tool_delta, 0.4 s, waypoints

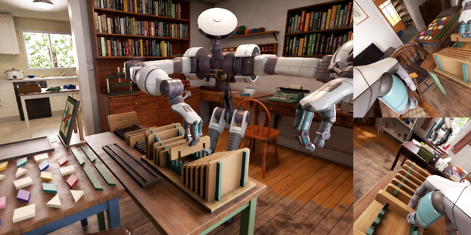R 60 337 857, -1 100 0, 59 1 -81, 8, tips 20 43 154, 30 72 154, 6 72 154. L 355 207 515, 0 100 0, 97 0 23, 17, tips 19 -40 153, 30 -78 155, 6 -78 155. Base. Camera 487, 0 26 97, 100 1 0

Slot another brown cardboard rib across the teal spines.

R500501512506497497492t501512496i500493497m500493497 L500500500500500500499t500500500i500500500m500500500 B500500500
